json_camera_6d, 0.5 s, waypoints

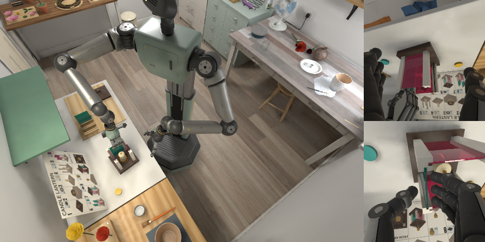R -423 141 1247, -7 70 71, 67 56 -49, 20, tips 0 -20 145, 23 18 147, 0 18 147, -23 18 147. L -199 145 1246, -51 58 63, 24 80 -54, 126, tips 0 76 145, 23 -74 147, 0 -74 147, -23 -74 147. Base. Camera 2105, 3 -53 -84
{"right": {"position": [-0.423, 0.141, 1.247], "rotation": [0.743, -0.440, 0.504, 0.666, 0.562, -0.490], "gripper": 0.020, "thumb": [0.000, -0.020, 0.145], "index": [0.023, 0.018, 0.147], "middle": [0.000, 0.018, 0.147], "ring": [-0.023, 0.018, 0.147]}, "left": {"position": [-0.199, 0.145, 1.246], "rotation": [0.825, 0.124, 0.552, 0.243, 0.803, -0.544], "gripper": 0.126, "thumb": [0.000, 0.076, 0.145], "index": [0.023, -0.074, 0.147], "middle": [0.000, -0.074, 0.147], "ring": [-0.023, -0.074, 0.147]}, "base": [0.000, 0.000, 0.000]}

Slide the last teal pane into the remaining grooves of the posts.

{"right": {"position": [-0.492, 0.051, 1.254], "rotation": [0.749, -0.353, 0.561, 0.645, 0.581, -0.495], "gripper": 0.021, "thumb": [0.000, -0.020, 0.145], "index": [0.023, 0.018, 0.147], "middle": [0.000, 0.018, 0.147], "ring": [-0.023, 0.018, 0.147]}, "left": {"position": [-0.199, 0.144, 1.246], "rotation": [0.825, 0.124, 0.551, 0.243, 0.803, -0.544], "gripper": 0.126, "thumb": [0.000, 0.076, 0.145], "index": [0.023, -0.074, 0.147], "middle": [0.000, -0.074, 0.147], "ring": [-0.023, -0.074, 0.147]}, "base": [0.000, 0.000, 0.000]}
